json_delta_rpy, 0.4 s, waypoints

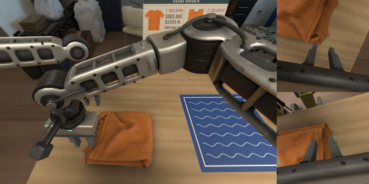R 237 163 912, -16 3 -99, 0 100 4, 31. L 386 175 913, -15 3 -99, 0 100 4, 31. Base. Head 0 50. Camera 117 0 1295, 64 0 -77, 0 -100 0

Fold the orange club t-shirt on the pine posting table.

{"right": {"position": {"x": -0.2, "y": -13.7, "z": -1.1}, "rotation": {"roll": -0.5, "pitch": -0.5, "yaw": 0.0}, "grip": 0.32}, "left": {"position": {"x": 1.0, "y": -6.0, "z": -4.1}, "rotation": {"roll": 0.0, "pitch": -0.3, "yaw": 0.0}}, "base": {"forward": -0.2, "left": 0.0, "turn_left": 0.0}, "head": {"pan": 0.0, "tilt": 0.1}}
